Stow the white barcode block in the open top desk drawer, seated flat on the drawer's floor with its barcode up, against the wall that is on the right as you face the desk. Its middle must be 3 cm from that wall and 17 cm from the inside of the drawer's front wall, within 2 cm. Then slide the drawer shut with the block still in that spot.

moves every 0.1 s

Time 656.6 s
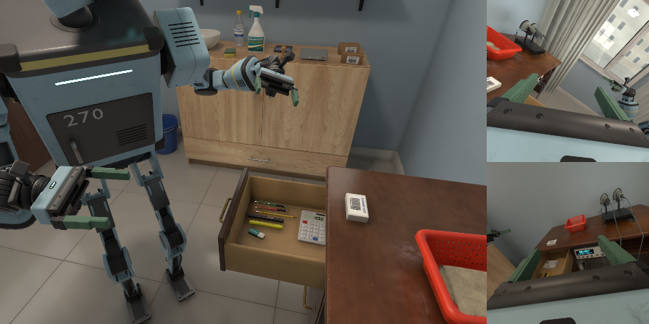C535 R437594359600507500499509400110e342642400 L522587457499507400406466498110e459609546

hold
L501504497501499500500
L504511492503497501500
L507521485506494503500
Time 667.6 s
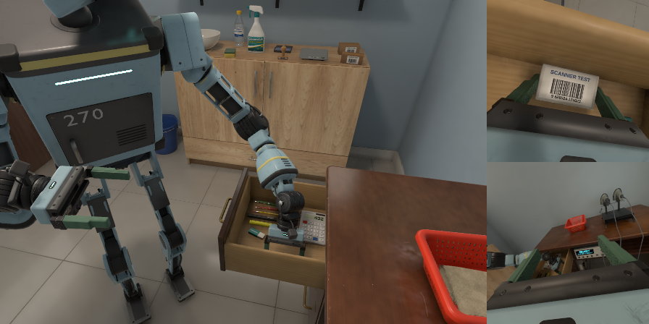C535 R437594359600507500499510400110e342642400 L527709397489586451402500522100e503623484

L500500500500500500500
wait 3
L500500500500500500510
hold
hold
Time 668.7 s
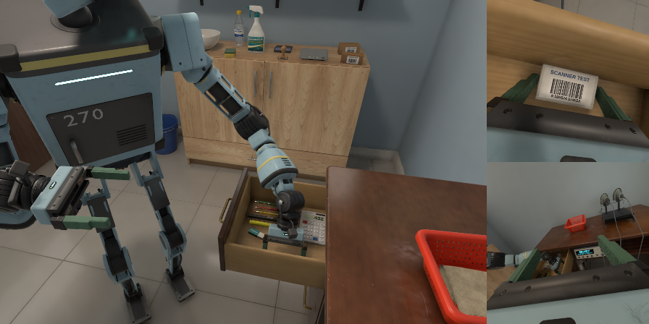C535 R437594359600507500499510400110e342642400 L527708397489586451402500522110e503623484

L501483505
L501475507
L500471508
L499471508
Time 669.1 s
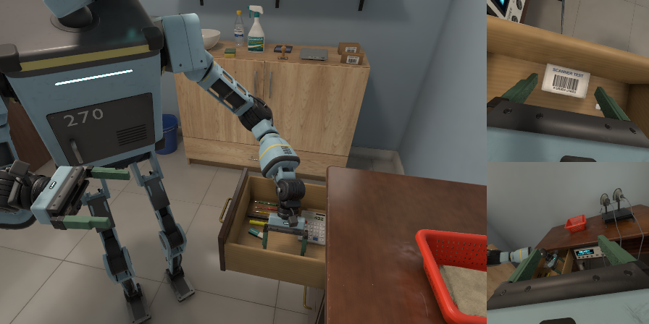C535 R437594359600507500499510400110e342642400 L527697401490587451402501522110e507618492

L499476507
L499484505
L499492503
L499497500
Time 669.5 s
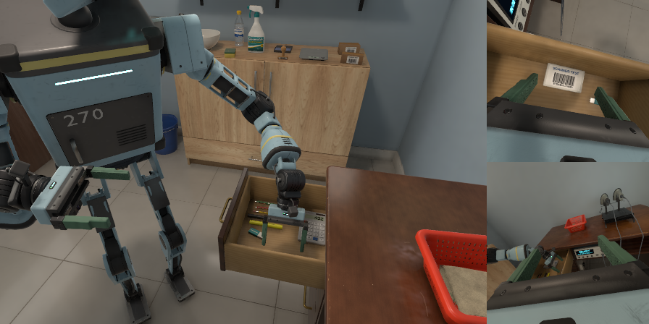C535 R437594359600507500499510400110e342642400 L527691402490587451402501522110e510614497

hold
hold
L498493500500499501460
L494485501500497501460
L489474502501494500460
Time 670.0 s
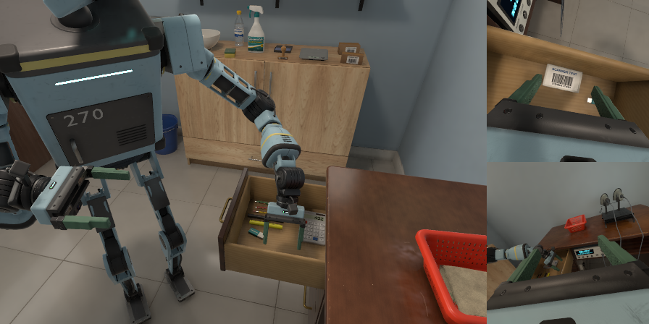C535 R437594359600507500499510400110e342642400 L526689402490587451402500521096e511613499

L483465503502492500460
L480460503502491500460
L476461503501489500460
L471467502502487500460
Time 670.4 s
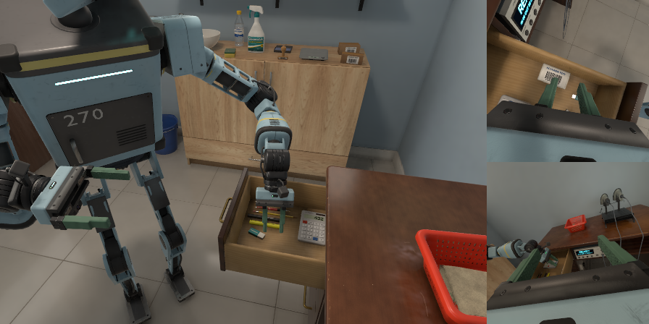C535 R437594359600507500499510400110e342642400 L517671404497588452400500506031e512607506

L466476501502486501469
L462487500502484502500
L459494498503483501500
L456499498503483501500
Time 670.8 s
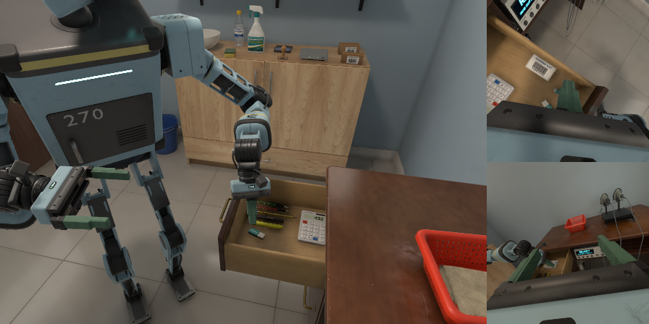C535 R437594359600507500499510400110e342642400 L501664404507590456402499482000e507614505

L457500498502483501500
L464500499502485501500
L470500499502488501500
L473500498502490501500e493510482
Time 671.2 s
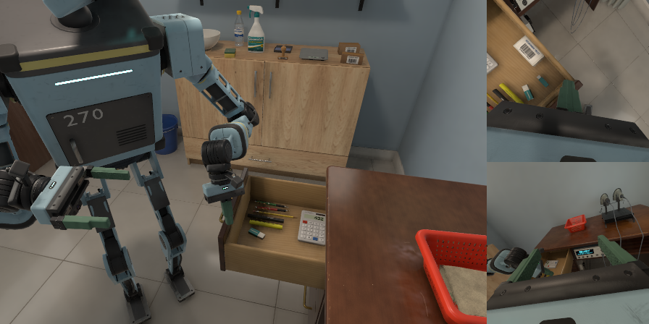C535 R437594359600507500499510400110e342642400 L484664404515591462408499460000e495627498

L474501498502491501500e520491474
L475503499502490501500e534480467
L477504502502489501500e528481464
L479509504502488501500e519485466
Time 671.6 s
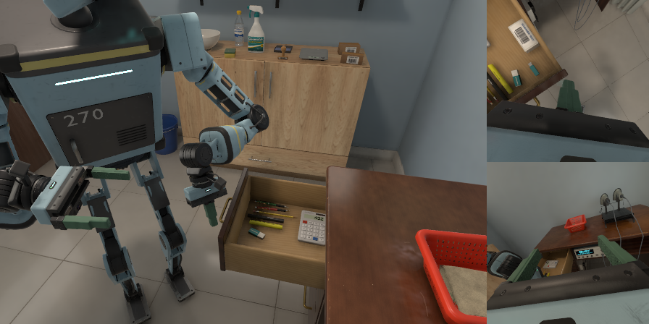C535 R437594359600507500499510400110e342642400 L474664403520592466414499448000e505621485

L484523506503486501500e514487469
L493534509503485502500e511488477
L504538512502486502500e510489489
L512534514501488502500e509491499
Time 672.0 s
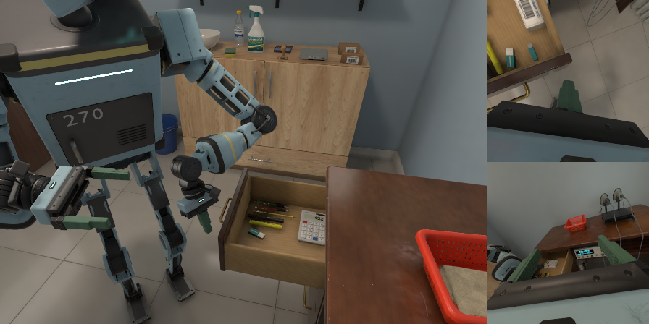C535 R437594359600507500499510400110e341642400 L470678407525593475429500430000e510616475

L514522511501493502500e507493505
L511511507501497501500e504496507
L505503503e502498504
hold
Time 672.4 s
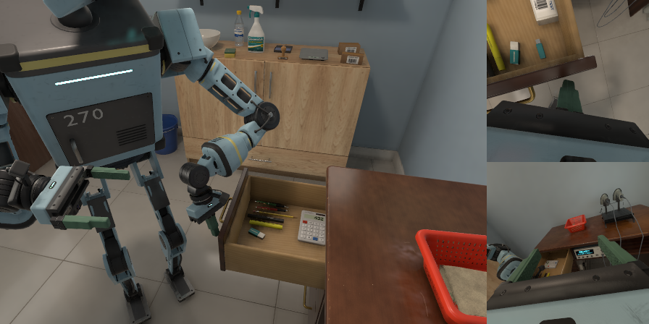C535 R437594359600507500499510400110e342642400 L474684410526594477434500425000e512614477

hold
L500500500
L502500500
L506500499
L512500497500499499500
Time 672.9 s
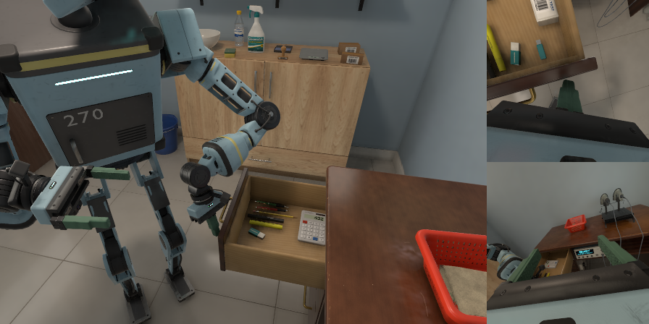C535 R437594359600507500499510400110e342642400 L475684410526594477434500425000e513614477

L518501496500497498500
L526501494499495496500
L535501492498493494500
L541502490497491493500e507491497
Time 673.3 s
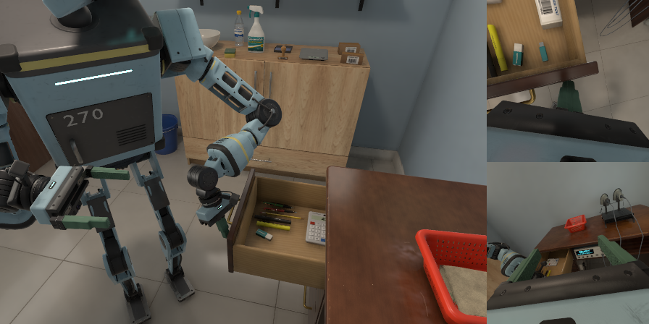C535 R437594359600507500499510400110e342642400 L483684408530593478438501421000e514612478

L545502490497490492500e510486492
L547502490497489492500e510486490
L548501490497489491500e509487489
L547501490497489491500e507488489
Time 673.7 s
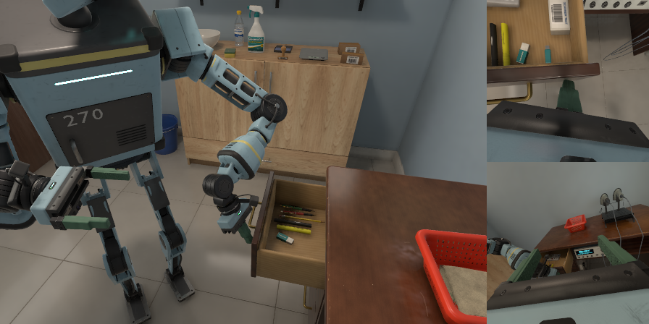C535 R437595359600507500499510400110e342642400 L504684403545587479453504412000e518606474

L547501490497489492500e505489488
L548501491497489492500e504491488
L547501491497490491500e503493487
L547501492497490491500e501495486
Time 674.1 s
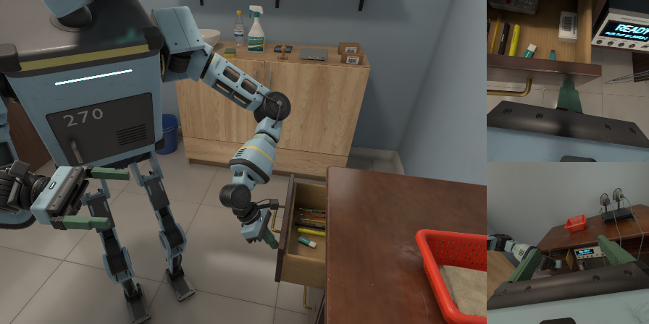C535 R437594359600507500499510400110e341642400 L524685398558580483467504406000e520602468

L547500491497489492500e500496485
L547500491497489492500e498498484
L546500491497490491500e496500483
L543500492497490492500e495501483
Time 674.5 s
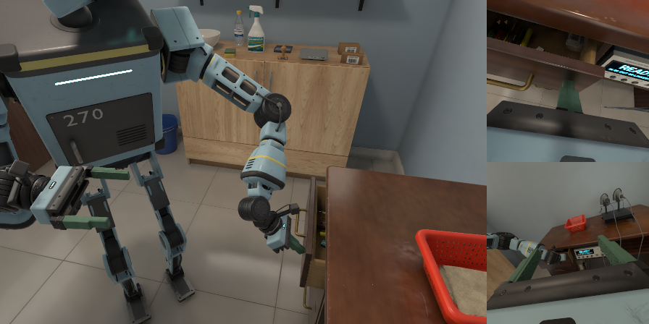C535 R437594359600507500499509400110e342642400 L543685394570571490483503401000e519601461

L537500493497491493500e495501484
L529500495498493495500e495499484
L520500496499496496500e497497487
L513500498499497497500e498498491
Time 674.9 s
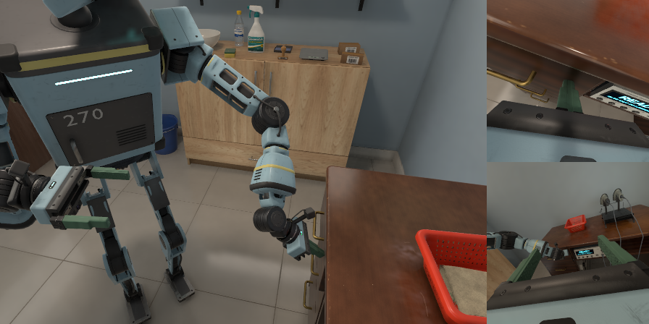C535 R437594359600507500499509400110e342642400 L556685391576565496494501400000e517601454

L507500499e499499496
hold
hold
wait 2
L503500500
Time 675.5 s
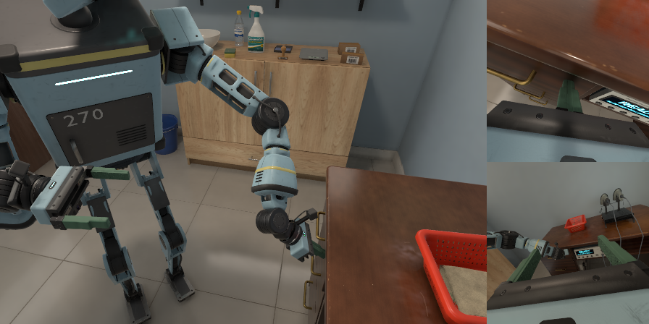C535 R437594359600507500499510400110e342642400 L558685391576564496495500400000e517601453

L505500499e500496496
L507500499e501494494
L507500499e501495495
L506500500e500496496
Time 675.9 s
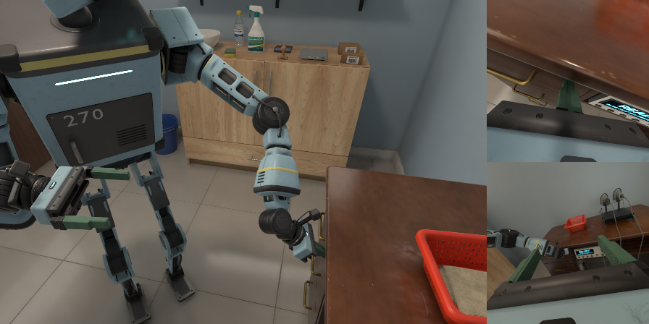C535 R437594359600507500499510400110e342642400 L560685390576564496495500400000e517599451

L506500500e500496496
L508500499e500496495
L501501500500500500500e500501501
L501500500
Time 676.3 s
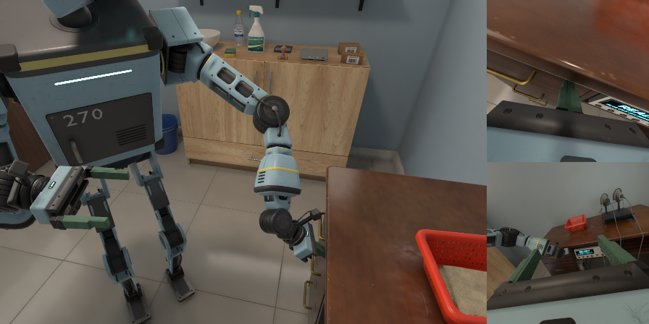C535 R437594359600507500499510400110e342642400 L560685390576565496495500400000e517598450

hold
hold
hold
hold
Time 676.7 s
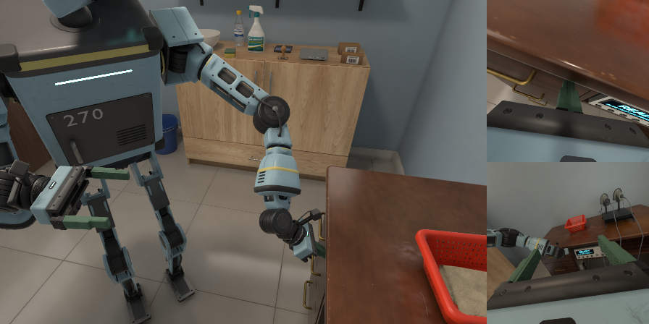C535 R437594359600507500499510400110e342642400 L560685390576565496495500400000e517598451

L495499502500500500540e502496499
L487498504500500502540e504492499
L475497505500500504540e506491504
L468493506500500506540
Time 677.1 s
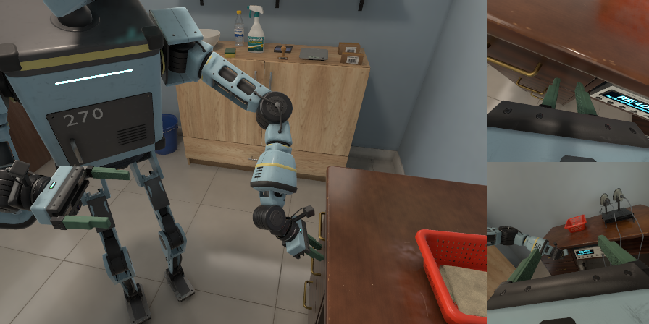C535 R437594359600507500499510400110e341642400 L555684392574567496495500400031e519595451

L464487508501500508540
L464478507501500508540
L467477507500500507540
L471479506500500507536
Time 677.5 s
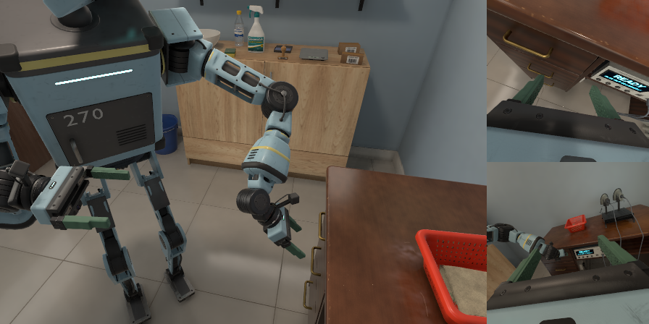C535 R437594359600507500499510400110e341642400 L539676395566575496495500400088e523590457

L478484504501500505500
L486490503501500503500
L493496502
L498499500
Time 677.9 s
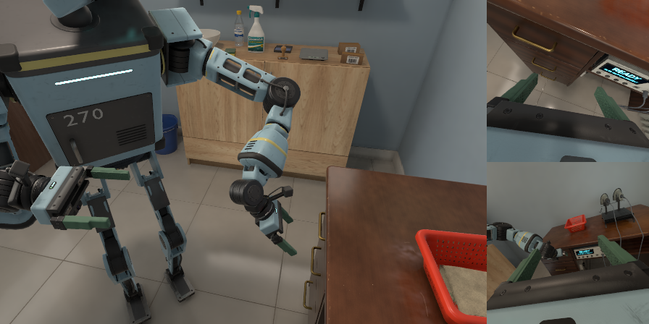C535 R437594359600507500499510400110e341642400 L532671397562578497495500400110e525588459

hold
hold
hold
hold
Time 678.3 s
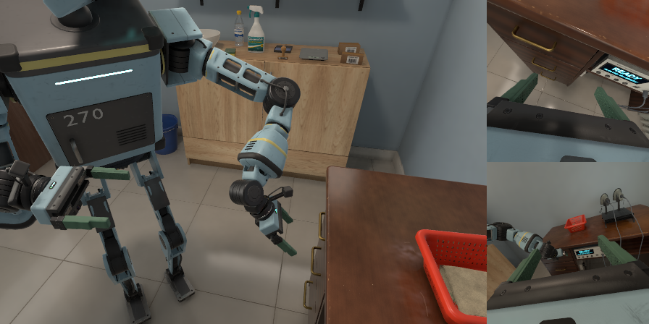C535 R437594359600507500499510400110e341642400 L532671397562578497495500400110e525588459

hold
hold
hold
hold
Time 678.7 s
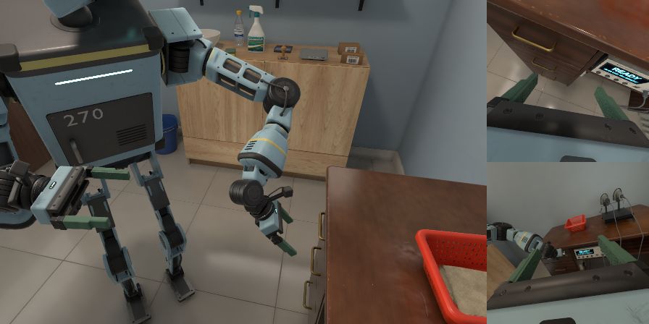C535 R437594359600507500499510400110e341642400 L532671397562578497495500400110e525588459

done
